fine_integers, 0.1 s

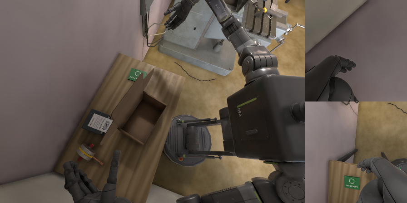R 391 -547 320, 79 47 -41, -20 -43 -88, 96, tips 15 -15 121, 21 109 123, 4 109 124, -13 110 120, -28 106 101. L 599 154 501, 26 -97 -3, -95 -26 15, 96, tips 15 12 123, 21 -106 124, 4 -106 125, -13 -107 122, -28 -104 102. Base. Camera 493 125 869, -8 -33 -94, -99 -4 10
39050,-54661,31977,-19413,7735,-8307,9600,1542,-1526,12112,2078,10885,12260,389,10897,12389,-1254,11008,12022,-2794,10563,10141,59924,15388,50111,14778,-9603,12734,9600,1503,1196,12310,2111,-10563,12425,396,-10616,12531,-1256,-10691,12154,-2813,-10437,10222,0,0,0

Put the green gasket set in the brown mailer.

39207,-54831,30308,-18582,9503,-7281,9600,1549,-1534,12109,2143,10872,12191,394,10918,12386,-1258,11003,12026,-2864,10793,9983,59908,15364,50128,14774,-9602,12736,9600,1501,1195,12310,2112,-10563,12425,396,-10616,12531,-1257,-10691,12154,-2813,-10437,10222,0,0,0
